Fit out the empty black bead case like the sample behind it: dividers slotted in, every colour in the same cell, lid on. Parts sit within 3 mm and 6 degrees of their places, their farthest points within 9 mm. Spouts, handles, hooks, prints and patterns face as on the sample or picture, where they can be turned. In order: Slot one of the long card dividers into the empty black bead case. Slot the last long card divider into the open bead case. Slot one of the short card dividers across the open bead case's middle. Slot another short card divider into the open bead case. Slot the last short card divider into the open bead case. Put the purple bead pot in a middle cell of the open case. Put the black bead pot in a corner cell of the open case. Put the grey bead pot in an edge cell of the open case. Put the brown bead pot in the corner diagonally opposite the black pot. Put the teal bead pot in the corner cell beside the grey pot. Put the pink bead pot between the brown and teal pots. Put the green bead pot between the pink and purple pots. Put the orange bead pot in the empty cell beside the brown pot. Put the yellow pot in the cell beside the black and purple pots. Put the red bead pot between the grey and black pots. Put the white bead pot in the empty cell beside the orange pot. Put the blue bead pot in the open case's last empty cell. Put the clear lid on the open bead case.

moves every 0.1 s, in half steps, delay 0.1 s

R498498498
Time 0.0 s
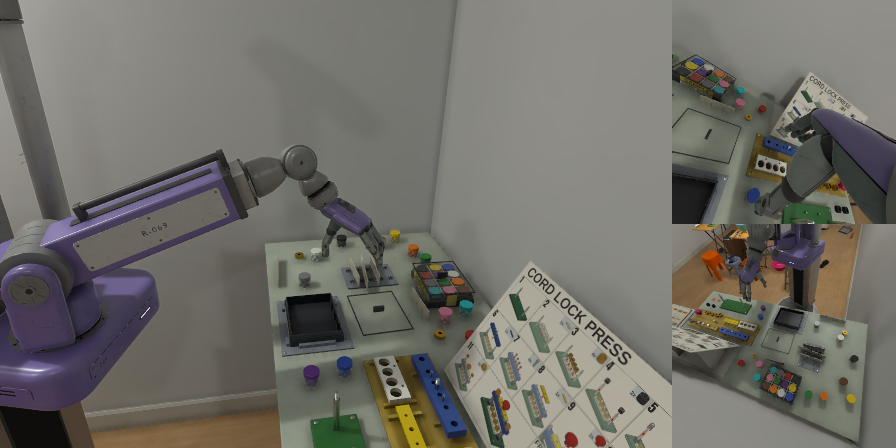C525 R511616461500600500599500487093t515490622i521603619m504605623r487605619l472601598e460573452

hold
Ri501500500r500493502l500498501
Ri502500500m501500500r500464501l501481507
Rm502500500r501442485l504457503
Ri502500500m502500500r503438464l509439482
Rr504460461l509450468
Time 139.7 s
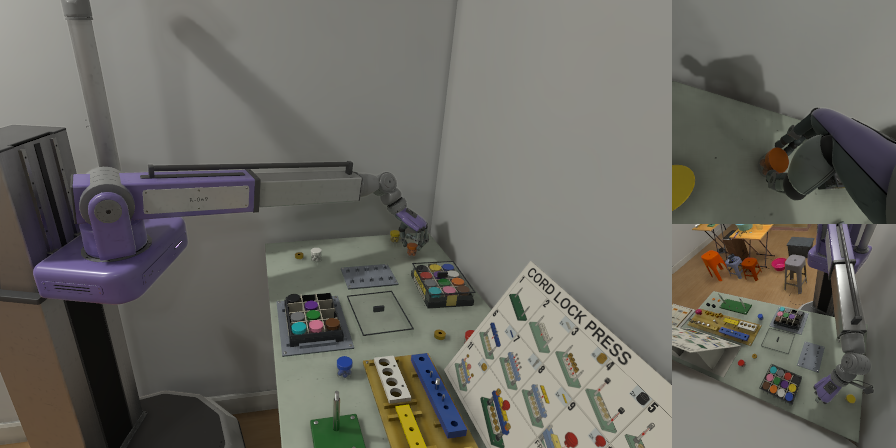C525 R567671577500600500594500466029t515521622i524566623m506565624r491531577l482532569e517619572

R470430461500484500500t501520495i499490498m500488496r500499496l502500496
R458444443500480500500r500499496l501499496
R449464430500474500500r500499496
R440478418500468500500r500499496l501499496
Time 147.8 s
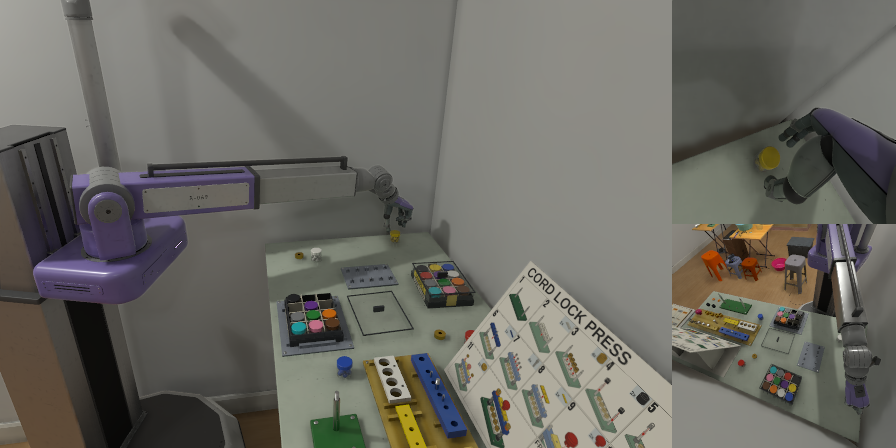C525 R555667603500600500576500564054t515513622i524582623m506582623r492531578l482532570e514614571

hold
hold
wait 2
R500496496
hold
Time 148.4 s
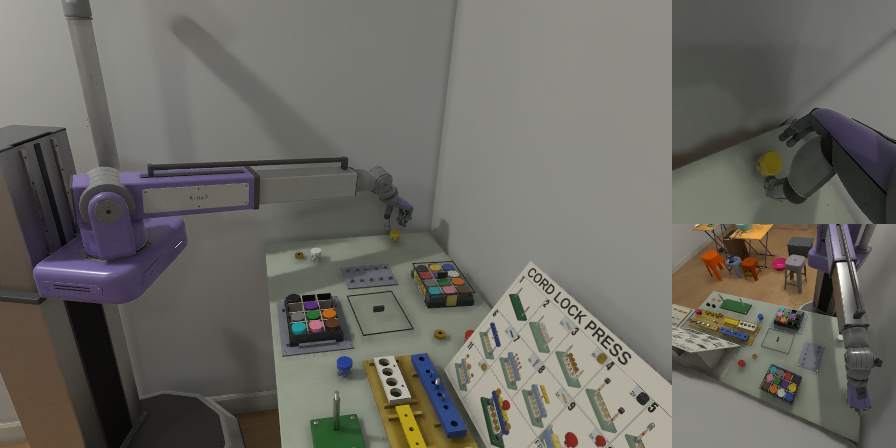C525 R555668604500600500576500564054t515513622i524582623m506582623r492531578l482532570e514615572

hold
hold
R496508500t500503500i500496500m501497500
R496520500t500504500i500494500m501495500
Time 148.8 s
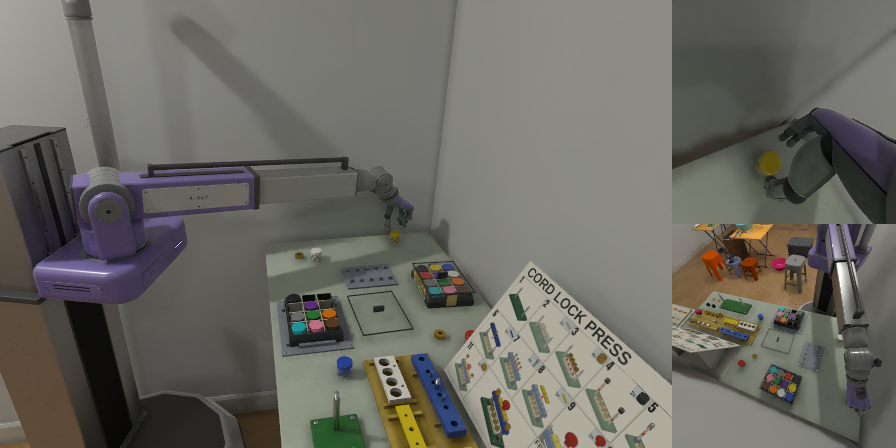C525 R556668604500600500576500564054t515513622i524582623m506582623r492531578l482532570e514615571

R496526498t500504500
R498524498i500495500m500495500
R498514498i500495500m500495500
Rt500501500m500495500
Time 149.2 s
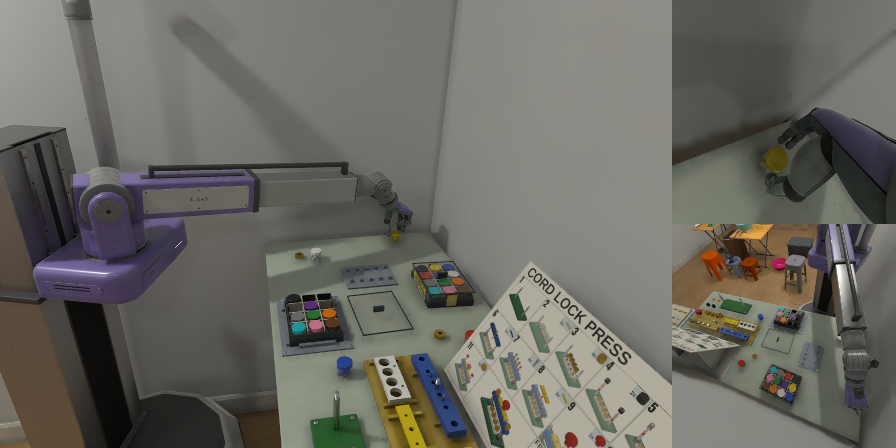C525 R555673604500600500576500564044t515517622i524576623m507577623r492531578l482532570e514619571

Rt500502500i500496500m500495500
Rt500503500i500496500m500495500
Rt500504500i500496500m500495500
Rt500505500i500496500m500495500
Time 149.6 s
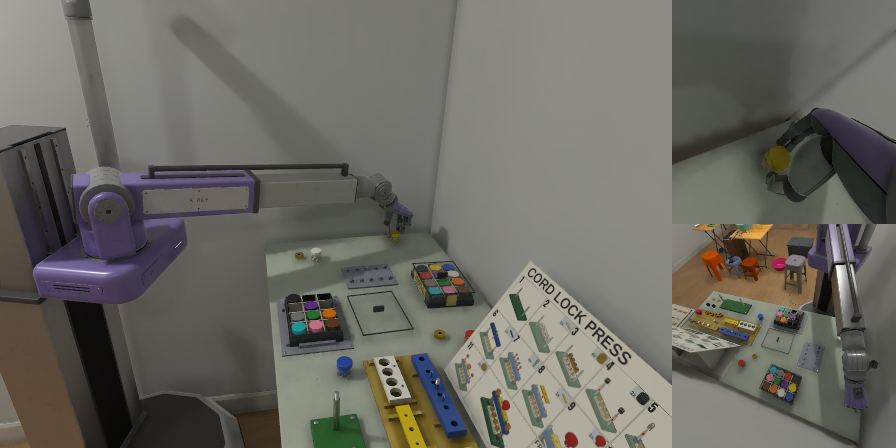C525 R555674604500600500576500564037t515519622i524571623m507571623r492531578l482532570e514620571

Rt500505500i500496500m500495500
Rt499500500i500496500m500499500
Rt500504499i500499500m500498499
R498494498t501513497i499496499m499494498r500500497l501500498
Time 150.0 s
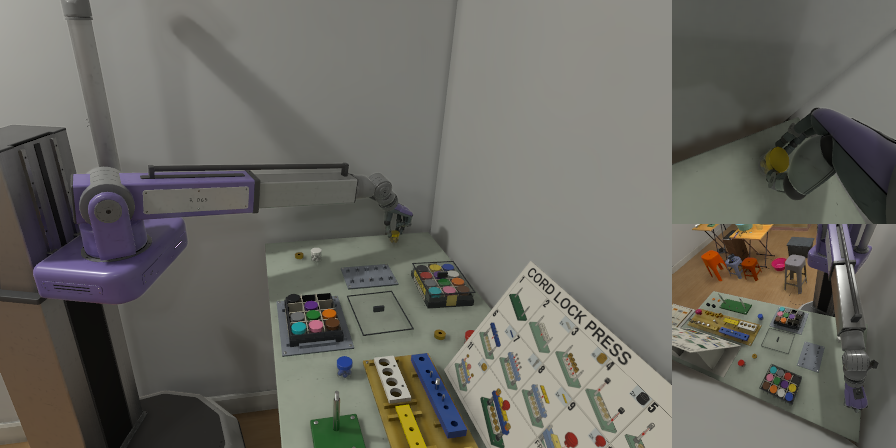C525 R555673604500600500576500564031t515521622i524567623m507567623r492531578l482532570e514620571

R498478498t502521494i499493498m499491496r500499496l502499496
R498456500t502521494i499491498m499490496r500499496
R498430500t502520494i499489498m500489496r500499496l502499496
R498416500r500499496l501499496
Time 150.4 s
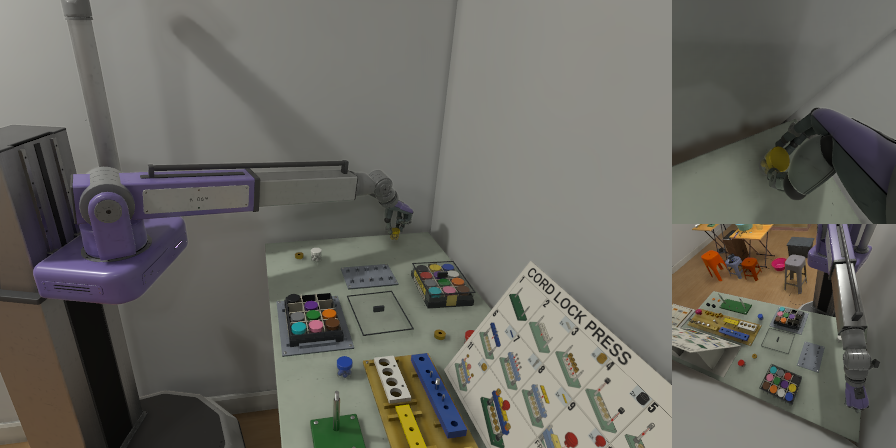C525 R555670604500600500576500564028t515523622i524567623m506567623r492530575l483531567e514617571

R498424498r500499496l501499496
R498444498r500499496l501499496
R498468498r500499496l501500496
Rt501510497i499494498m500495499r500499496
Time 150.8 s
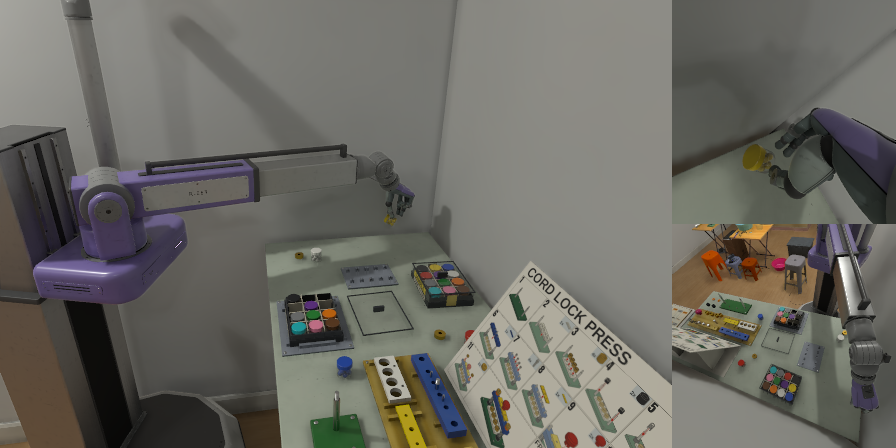C525 R555656604500600500576500564022t515527621i524566623m506562621r492529572l483530563e514604571

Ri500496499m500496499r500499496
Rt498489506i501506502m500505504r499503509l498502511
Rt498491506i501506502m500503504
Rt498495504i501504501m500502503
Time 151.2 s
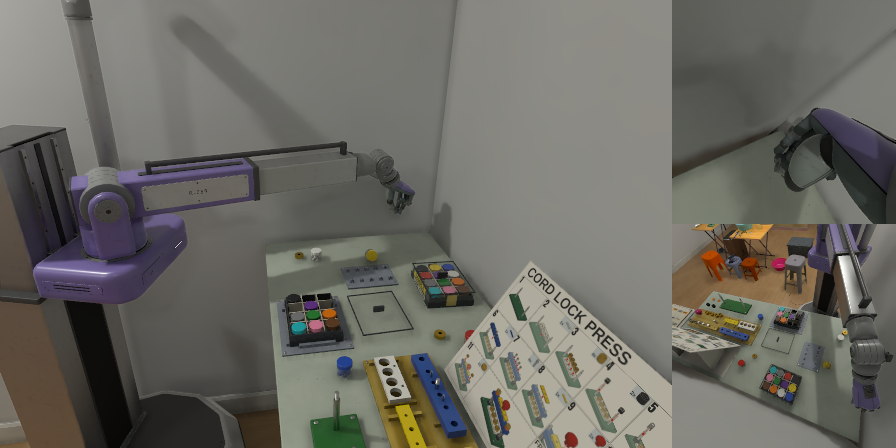C525 R555654604500600500576500564000t517542617i523556621m506555619r492528570l483530561e514603571

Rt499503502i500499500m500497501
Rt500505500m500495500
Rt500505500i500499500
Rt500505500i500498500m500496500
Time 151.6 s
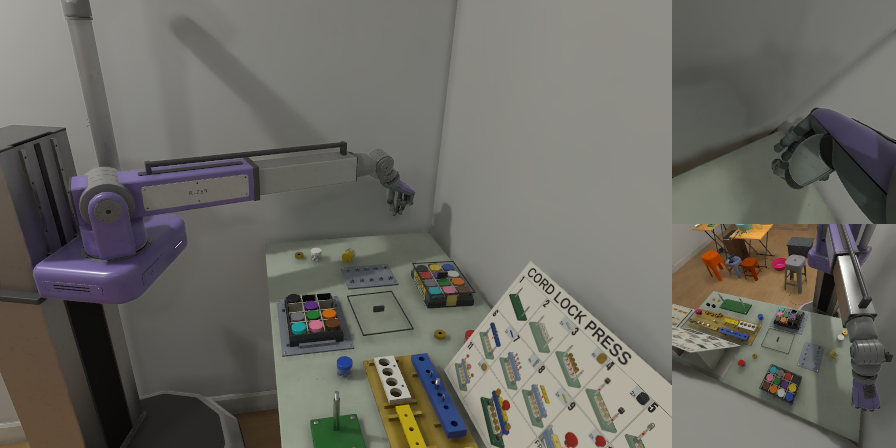C525 R555654604500600500576500564004t515538622i523560622m506555623r491532578l482532570e514603571

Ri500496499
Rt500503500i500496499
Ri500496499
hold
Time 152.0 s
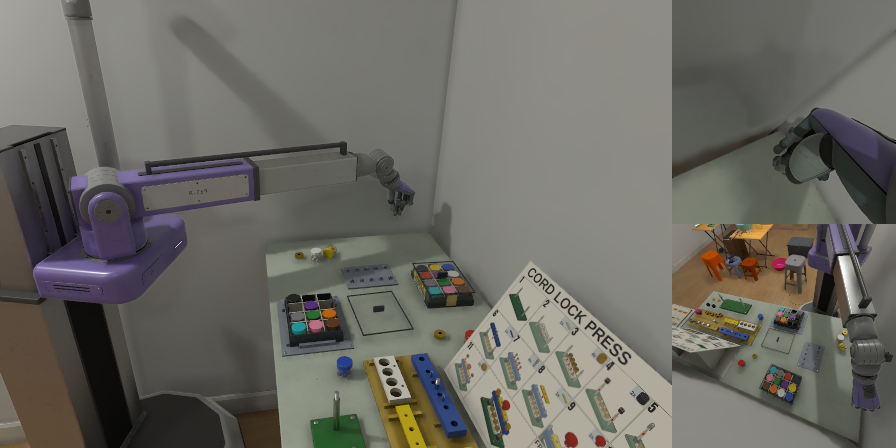C525 R555654604500600500576500564000t515542622i523556621m506552623r491532578l482532570e514603571

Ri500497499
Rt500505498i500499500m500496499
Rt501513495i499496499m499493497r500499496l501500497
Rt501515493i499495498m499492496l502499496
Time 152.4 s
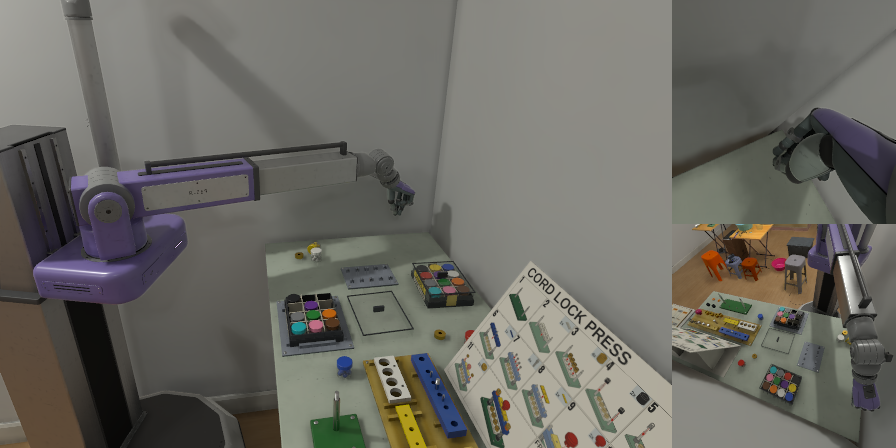C525 R555654604500600500576500564000t515543622i524553621m506552623r491532578l482532570e514603571

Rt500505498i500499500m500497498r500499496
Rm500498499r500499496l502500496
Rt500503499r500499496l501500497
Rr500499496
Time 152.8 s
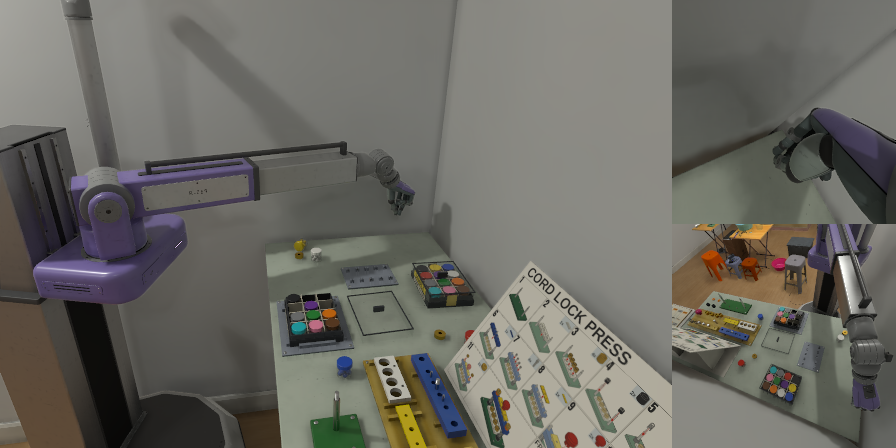C525 R555654604500600500576500564000t516544622i524554621m506551623r491530574l483531566e514603571

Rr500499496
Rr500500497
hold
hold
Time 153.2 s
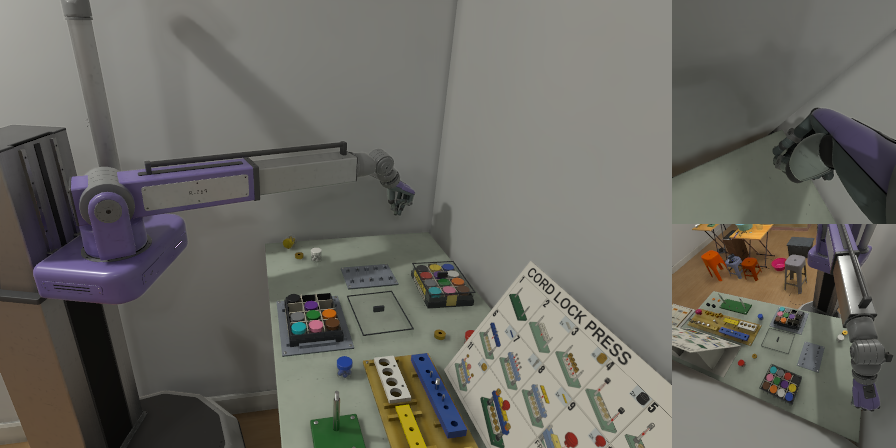C525 R555654604500600500576500564000t516544622i524554621m506551623r492530571l483531563e514603571

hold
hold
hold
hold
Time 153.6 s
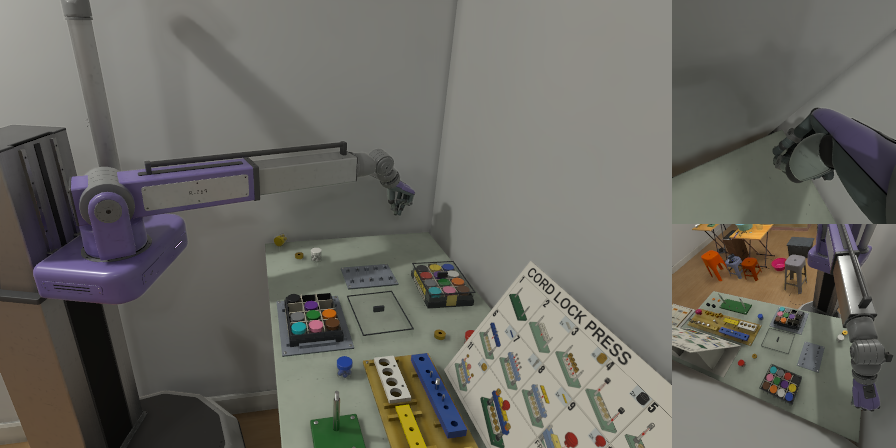C525 R555654604500600500576500564000t516544622i524554621m506551623r492530571l483531563e514603571

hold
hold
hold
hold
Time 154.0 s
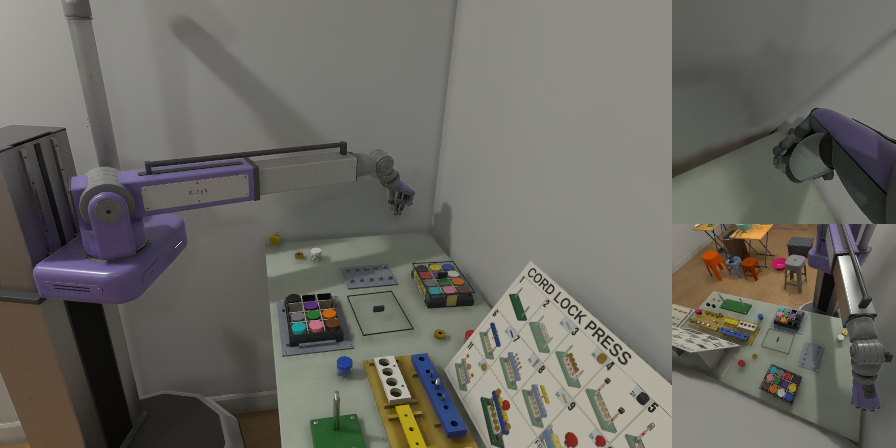C525 R555654604500600500576500564000t516544622i524554621m506551623r492530571l483531563e514603571

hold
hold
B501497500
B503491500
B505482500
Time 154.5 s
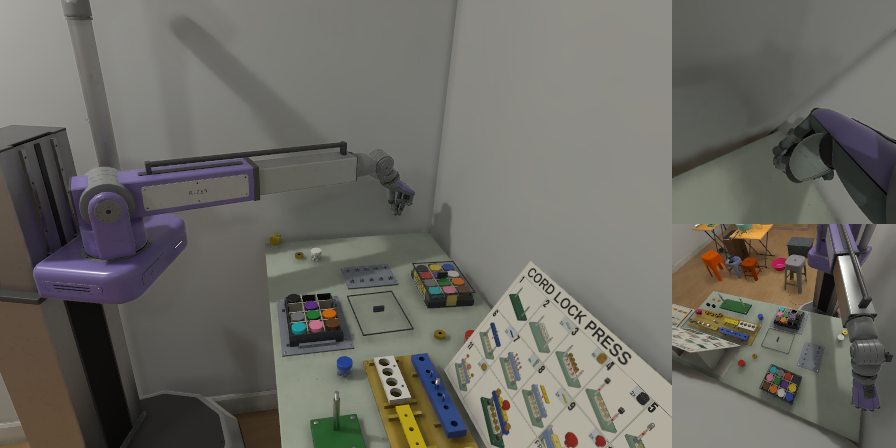C525 R555654604500600500576500564000t516544622i524554621m506551623r492530571l483531563e514603571

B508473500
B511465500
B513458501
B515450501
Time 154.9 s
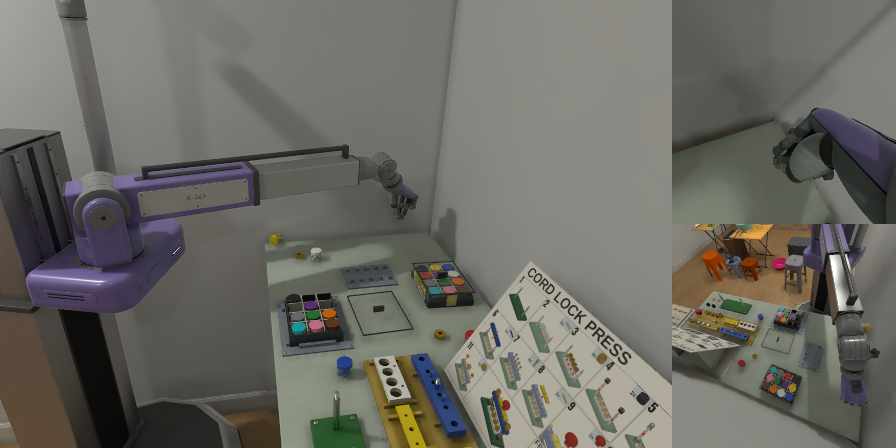C525 R557654593500600500576500564000t516544622i524554621m506551623r492530571l483531563e515603560

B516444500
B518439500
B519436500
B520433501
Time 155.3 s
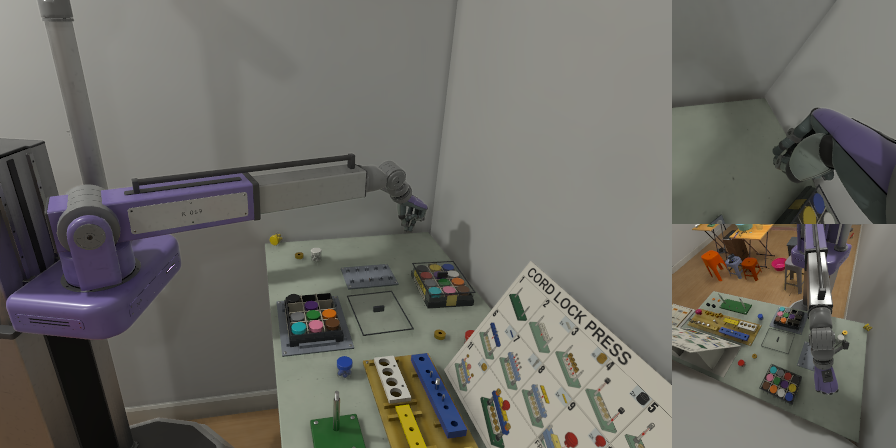C525 R560654570500600500576500565000t516544622i524554621m506551623r492530571l483531563e519603537

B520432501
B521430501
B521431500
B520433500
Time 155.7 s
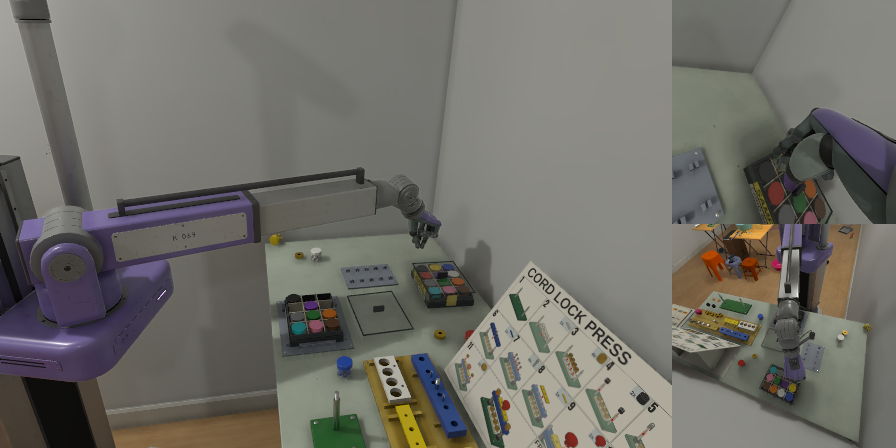C525 R565654541500600500576500565000t516544622i524554621m506551623r492530571l483531563e523603508

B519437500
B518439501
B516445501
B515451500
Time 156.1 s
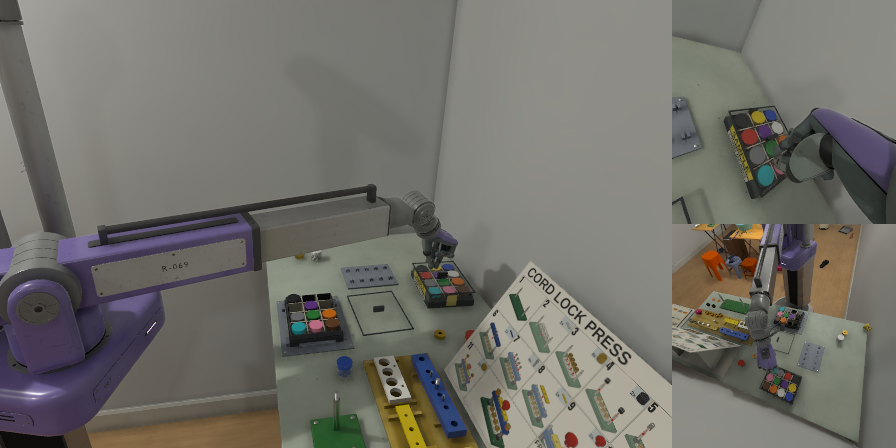C525 R569654513500600501576500565000t516544622i524554621m506551623r492530571l483531563e528603480

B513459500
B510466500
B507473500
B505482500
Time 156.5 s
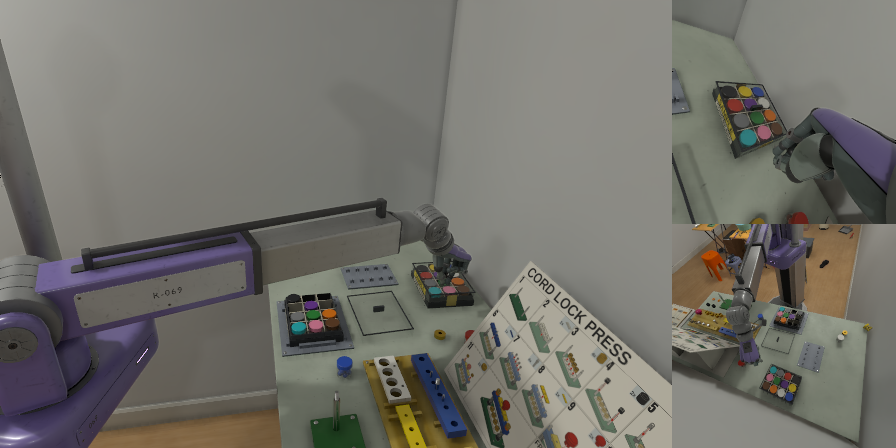C525 R572654494500600500576500565000t516544622i524554621m506551623r492530571l483531563e531603462

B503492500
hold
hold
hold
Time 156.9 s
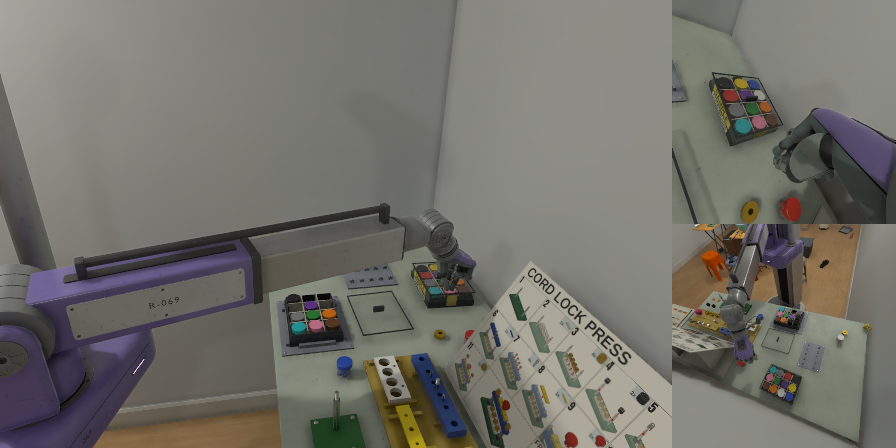C525 R573654489500600501576500565000t516544622i524554621m506551623r492530571l483531563e532603457

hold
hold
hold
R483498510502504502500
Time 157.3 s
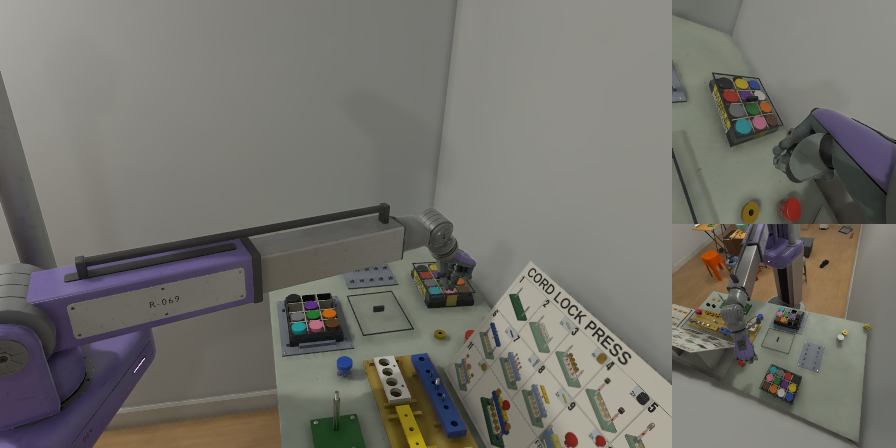C525 R573654490500600500576500565000t516544622i524554621m506551623r492530571l483531563e532603457

R465500524506508505500t500500499i500503500m500501499r499500500l500501502
R445502542508514505500t499488501i502512502m501513501r500501503l500501504
R430504555511518507500t499477500i501517502m500519500l499501505
R419504564513520507500t499476500i499515501m500521500r500501503
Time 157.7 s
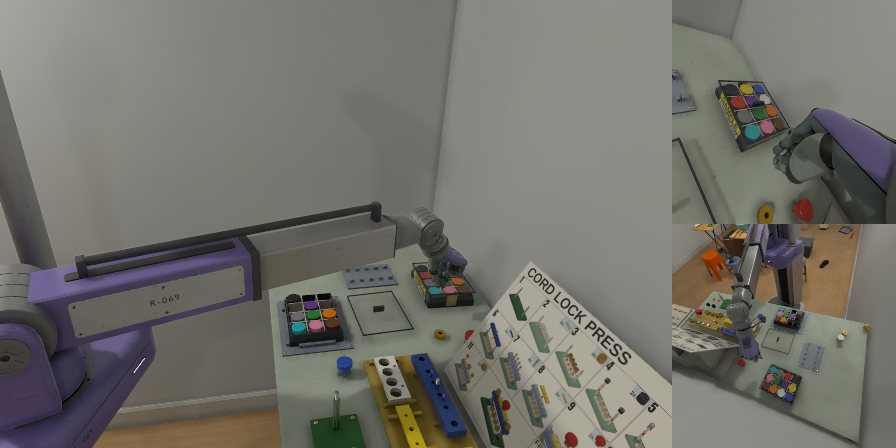C525 R567654495498600504580500560000t516542622i524557622m506554623r491530572l483531564e526604461

R415504565513520509500i498513500m500515499r500501503
R414506567515520510500t500492500i499508500l500501502
R414506567515522508500r500500502l500501502
R415506565515522508500r500500502l500500503
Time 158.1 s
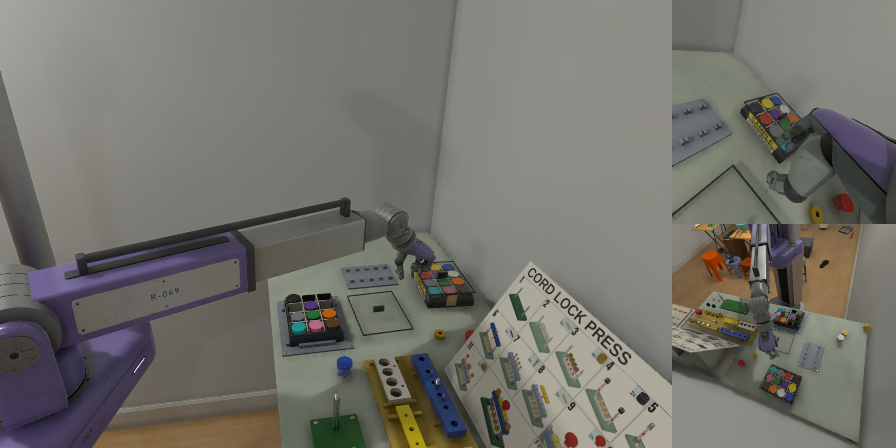C525 R550656509493599514588500548041t514519622i523575623m506576623r492531576l482532568e510606471

R412504567515520506500
R414504567515520506500
R414506567515522506500
R415506565515522506500
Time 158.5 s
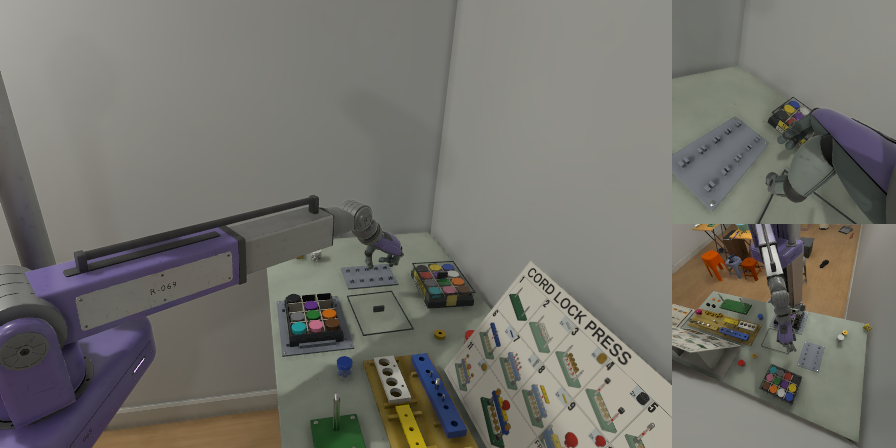C525 R532657524492596526594499534044t515518622i524577623m506577623r492531578l482532570e492609481

R415506565515520506500
R414506567518520504500
R414506567518522504500
R412506567518522502500
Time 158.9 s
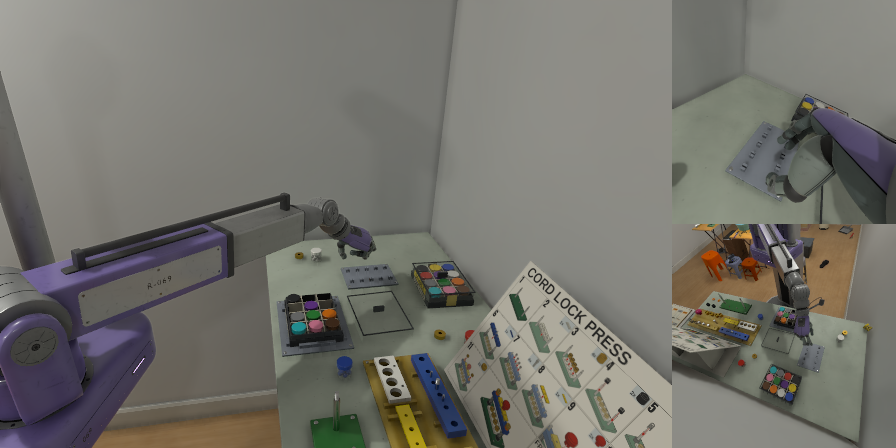C525 R514659538493592537598500519044t515518622i524577623m506577623r492531578l482532570e475612491

R415506565516520502500
R412506567516520502500
R412506567516522502500
R412506567518522500500
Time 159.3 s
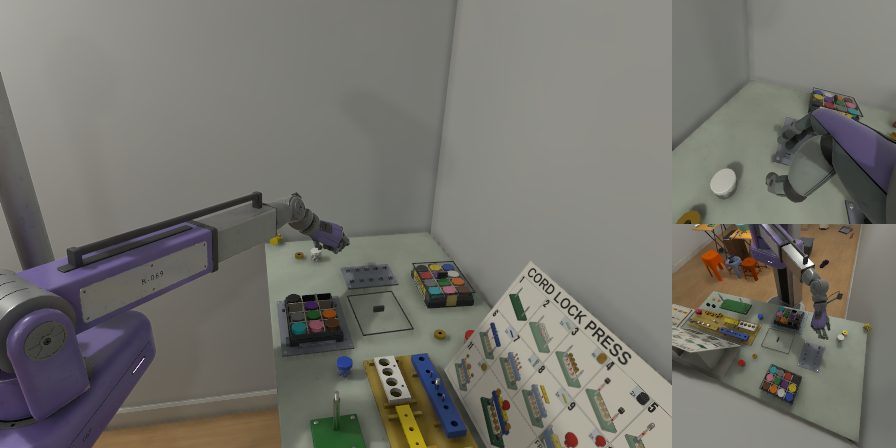C525 R496661553499587549600499503044t515518622i524577623m506577623r492531578l482532570e456616503

R412508569518522500500
R414508567516520500500
R412508567516520498500
R410506567518522498500
